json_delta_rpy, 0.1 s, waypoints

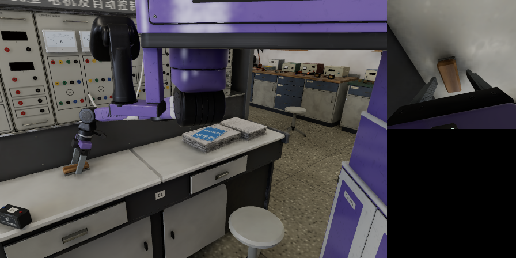R 925 -263 26, 31 19 -93, -70 70 -9, 85. Camera 223 626 582, 15 -93 -35, -99 -16 0

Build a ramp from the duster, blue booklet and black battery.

{"arm": {"position": {"x": -0.2, "y": -0.3, "z": 0.9}, "rotation": {"roll": -0.1, "pitch": 0.0, "yaw": -0.3}, "grip": 0.41}}
